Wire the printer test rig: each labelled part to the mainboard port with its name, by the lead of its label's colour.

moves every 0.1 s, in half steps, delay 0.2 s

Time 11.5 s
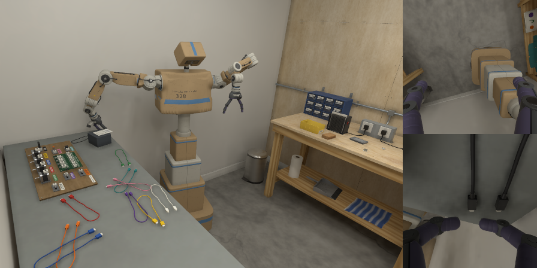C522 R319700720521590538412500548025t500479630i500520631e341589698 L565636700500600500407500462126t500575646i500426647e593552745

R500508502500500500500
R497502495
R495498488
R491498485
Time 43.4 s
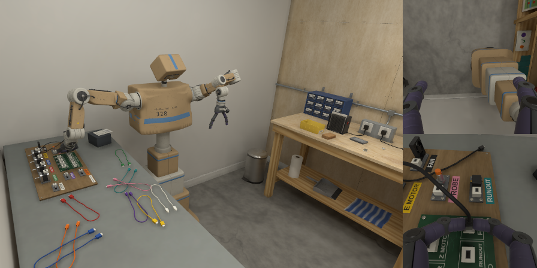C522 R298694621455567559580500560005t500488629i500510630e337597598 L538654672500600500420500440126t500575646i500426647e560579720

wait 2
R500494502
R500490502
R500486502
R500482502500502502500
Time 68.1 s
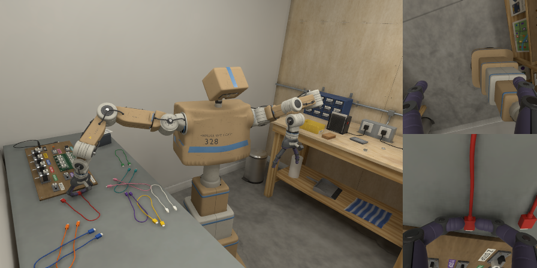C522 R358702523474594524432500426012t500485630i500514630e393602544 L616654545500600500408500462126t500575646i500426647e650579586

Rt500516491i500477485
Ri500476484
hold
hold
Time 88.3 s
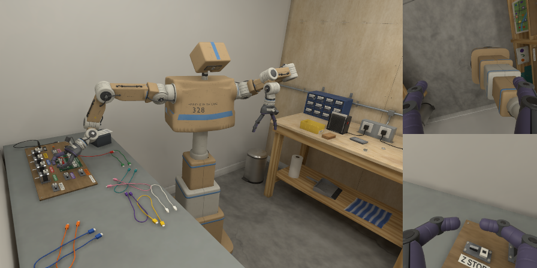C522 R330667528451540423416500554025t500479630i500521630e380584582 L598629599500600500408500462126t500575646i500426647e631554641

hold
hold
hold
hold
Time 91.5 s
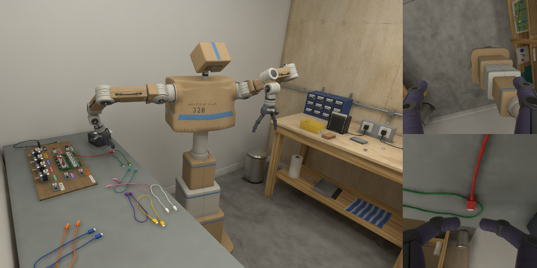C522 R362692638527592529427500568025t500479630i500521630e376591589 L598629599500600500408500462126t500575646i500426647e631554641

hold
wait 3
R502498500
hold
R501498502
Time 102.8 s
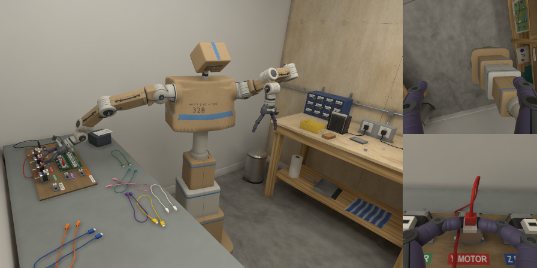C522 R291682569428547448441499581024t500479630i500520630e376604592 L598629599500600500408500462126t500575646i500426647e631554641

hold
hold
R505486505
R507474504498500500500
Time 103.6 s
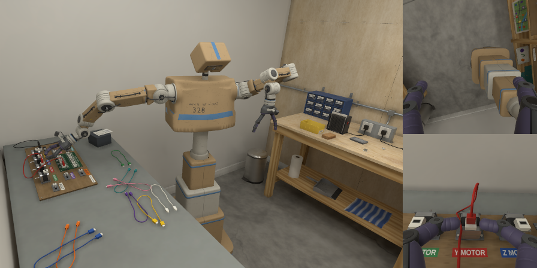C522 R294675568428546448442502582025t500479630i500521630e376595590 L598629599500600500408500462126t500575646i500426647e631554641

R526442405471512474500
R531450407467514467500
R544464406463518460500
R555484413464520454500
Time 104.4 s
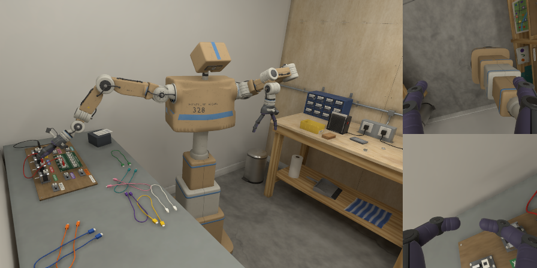C522 R311663532440556443479558579025t500479630i500521630e378576590 L598629599500600500408500462126t500575646i500426647e631554641

R585558447483522452500
R587554449487520453500
R587540447488520456500
R593528443488520456500
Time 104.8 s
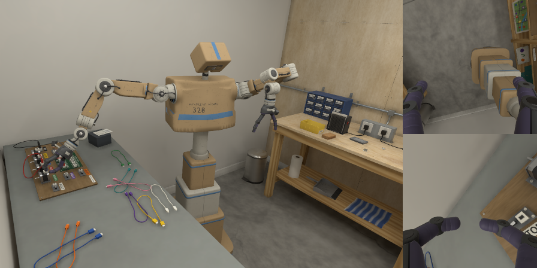C522 R328675519452567443514570570025t500479630i500521630e377583588 L598629599500600500408500462126t500575646i500426647e631554641

R595516439490520456500
R600508438492518457500
R601504441494518459500
R603502443495516462500
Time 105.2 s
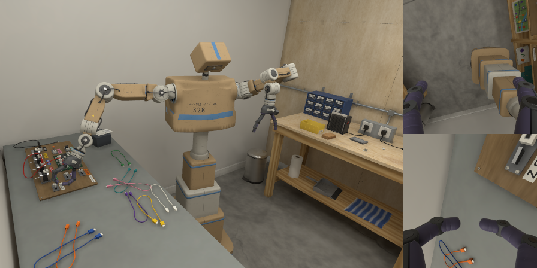C522 R348681506466575443545566560025t500479630i500521630e378589585 L598629599500600500408500462126t500575646i500426647e631554641

R604502447498514465500
R608502448500512467500
R607502452503510470500
R610504455505508472500
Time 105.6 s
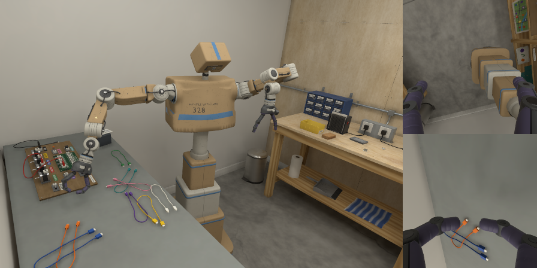C522 R369683494481581444568552552025t500479630i500521630e381597580 L598629599500600500408500462126t500575646i500426647e631554641

R611502458506508477500
R612502462507506479500
R613502466507506481500e551530445
R614502471509504482500
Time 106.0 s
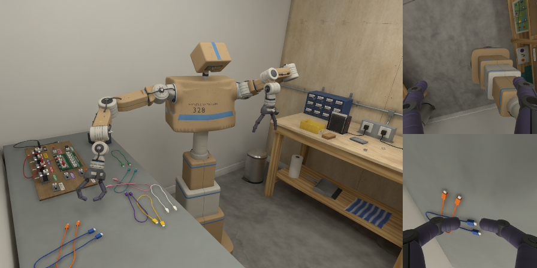C522 R393684485494585448579536549025t500479630i500521630e388606571 L598629599500600500408500462126t500575646i500426647e631554641

R618502474510504484500
R614504479509504488500
R617502484509504490500
R620502489509502490500
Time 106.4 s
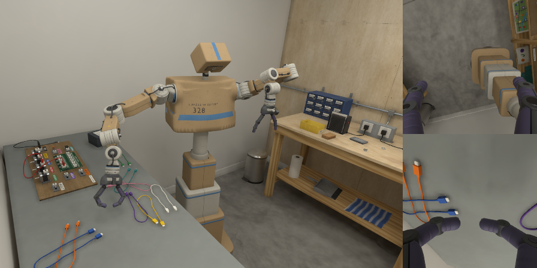C522 R417686478503589454585522548025t500479630i500521630e400611560 L598629599500600500408500462126t500575646i500426647e631554641

R617502492511502490500
R616502498510502492500
R621502503510502494500
R618504507509504496500
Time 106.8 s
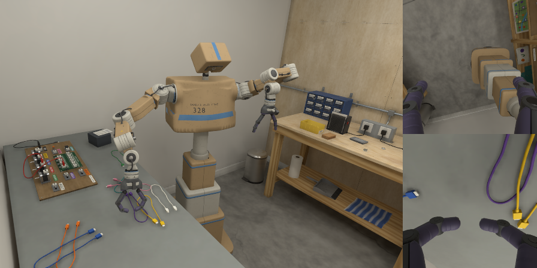C522 R441687475509591460587513548025t500479630i500521630e416613551 L598629599500600500408500462126t500575646i500426647e631554641

R599512508507504496500
R574520508505502497500
R544522507502500499500
R517518506
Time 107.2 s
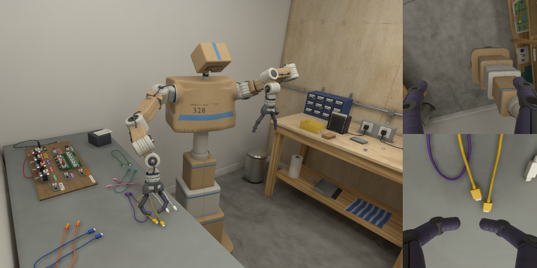C522 R464690476511593466588507547025t500479630i500521630e432615547 L598629599500600500408500462126t500575646i500426647e631554641

R503510505
hold
hold
hold
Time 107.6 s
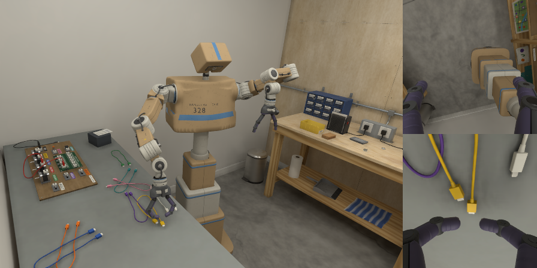C522 R468694477511594467588506547025t500479630i500521630e435616547 L598629599500600500408500462126t500575646i500426647e631554641

hold
hold
R499494506
hold
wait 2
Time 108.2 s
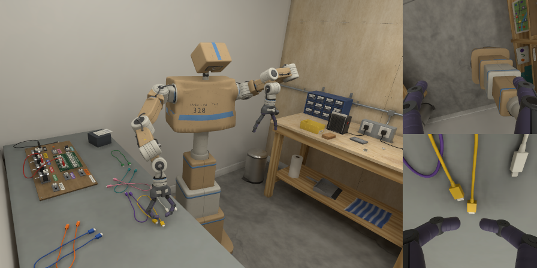C522 R468694477511594467588506547025t500479630i500521630e434616547 L598629599500600500408500462126t500575646i500426647e631554641

R503520505504498493500
R504542507507496487500
R502540507
R501522504
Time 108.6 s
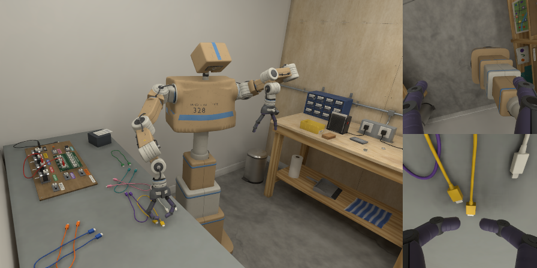C522 R468698477516594470588501548025t500479630i500521630e437617547 L598629599500600500408500462126t500575646i500426647e631554641

R499512506
R500506506
hold
hold
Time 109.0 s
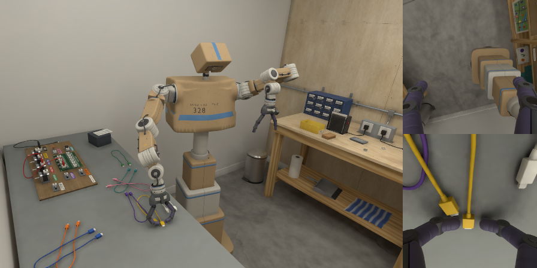C522 R468702477517594470587500548025t500479630i500521630e440618547 L598629599500600500408500462126t500575646i500426647e631554641

hold
R499496506t500506500i500495500
hold
hold
Rt500503500i500495500
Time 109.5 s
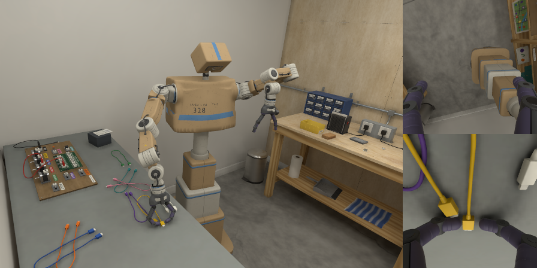C522 R468703477517594470587500548018t500483630i500518630e440618547 L598629599500600500408500462126t500575646i500426647e631554641

Ri500495500
Rt500498500i500499500
Rt500504497i500491495
Rt500511492i500482488
Rt500515490i500477484
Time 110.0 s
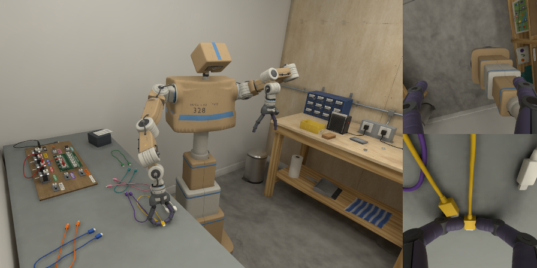C522 R468703477517594470588500548013t500484630i500514630e440618547 L598629599500600500408500462126t500575646i500426647e631554641

Ri500479485
Rt500516491i500477485
hold
Ri500476484
hold
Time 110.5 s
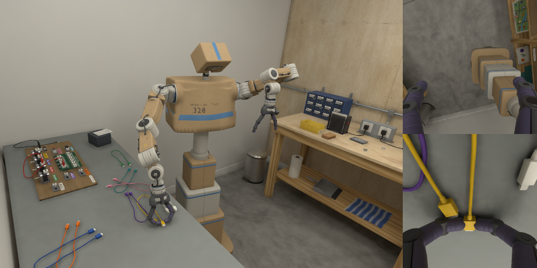C522 R469703477517594470587500548010t500486629i500513630e440618547 L598629599500600500408500462126t500575646i500426647e631554641

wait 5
R500484508
R500470508
R496446507
R490424506499498496500
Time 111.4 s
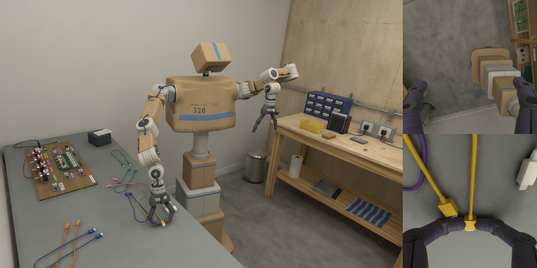C522 R469701477517594470588500548010t500487629i500514630e437618547 L598629599500600500408500462126t500575646i500426647e631554641

R475410510496494491500
R458406519496490484500
R437406528493488480500
R427412536491486477500
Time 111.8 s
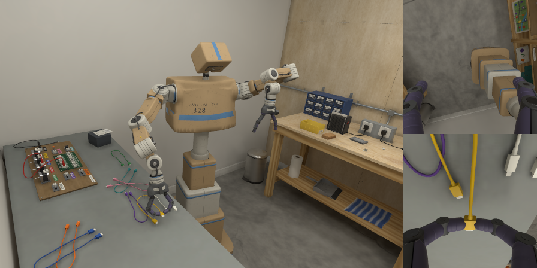C522 R465686478521592468586498551010t500487629i500514630e423613549 L598629599500600500408500462126t500575646i500426647e631554641

R421410544489484477500
R426414550488486481500
R429416554488488483500
R436416560489488485500
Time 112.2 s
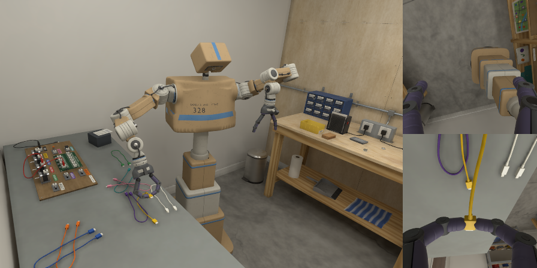C522 R451667485538586465580489559010t500487629i500514630e399608560 L598629599500600500408500462126t500575646i500426647e631554641

R440412566491490487500
R446408567492490490500
R453404567495488495500
R458402568496486499500
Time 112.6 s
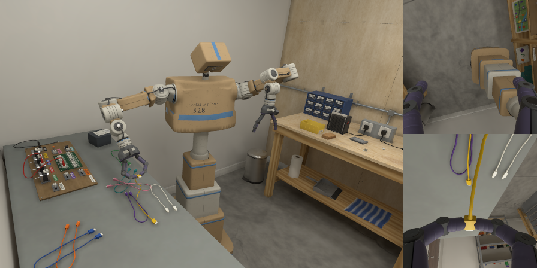C522 R438650497547579461575487565010t500487629i500513630e383595577 L598629599500600500408500462126t500575646i500426647e631554641

R468398564495484503500
R474394562492480506500
R482388555494478509500e496446532
R492390549495478511500e511422523
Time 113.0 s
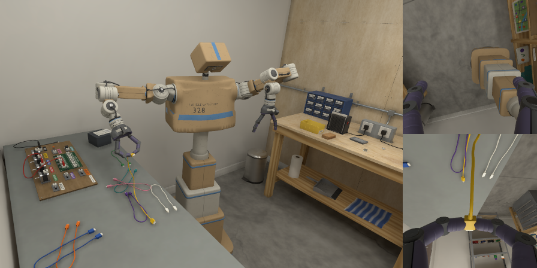C522 R430630510550578463568491573010t500487629i500513630e377580589 L598629599500600500408500462126t500575646i500426647e631554641

R510386542501480515500e527394515
R526388535504484517500
R536398530508488518500
R538416522509492515500
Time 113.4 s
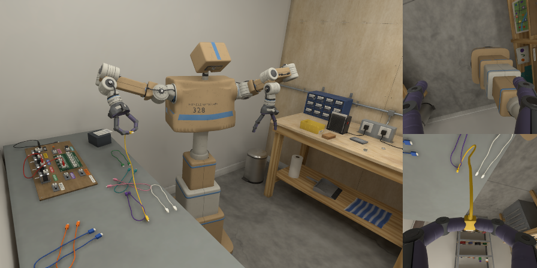C522 R429608519547582468558499581010t500486629i500513630e382560594 L598629599500600500408500462126t500575646i500426647e631554641

R528440513506496508500
R515462508503496505500
R505482505
hold
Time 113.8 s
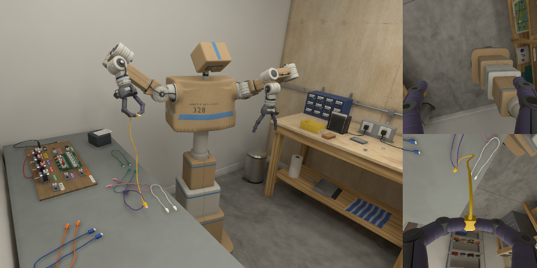C522 R435593523540588474554500584010t500486629i500513630e392545594 L599629599500600500408500462126t500575646i500426647e631554641

hold
hold
hold
hold
